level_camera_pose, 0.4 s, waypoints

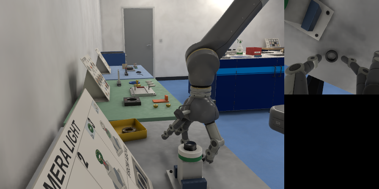R 167 345 680, 0 100 0, -58 0 82, 61, tips 0 -43 176, 30 125 157, 0 41 178, -30 124 157. Base. Camera 376, -1 23 97, 100 2 0
R542586420500600500442500582061t500500500i500500500m500500500r500500500 B500500500

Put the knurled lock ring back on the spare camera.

R542589420500600500442500582059t500502500m500500501r500501500
